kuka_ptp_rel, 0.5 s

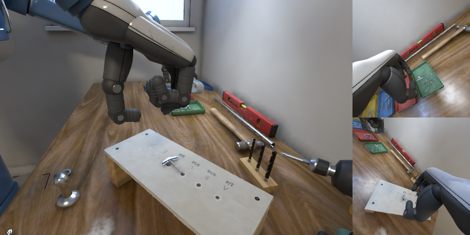R joints 14 66 -4 111 71 -71 2, 662 -499 210, -1 1 -100, 94 34 -1, 23, tips 24 35 155, 24 97 156, 9 62 105, -14 57 94, -30 55 84. L joints 65 22 -72 91 34 -80 64, 827 -1 125, 0 -1 -100, -100 1 0, 10, tips 25 -44 154, 25 -89 157, 9 -62 105, -14 -57 94, -30 -55 84. Torso joints 372. Camera 640 -797 361, 20 87 -45, 98 -22 1

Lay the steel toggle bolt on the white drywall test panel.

END
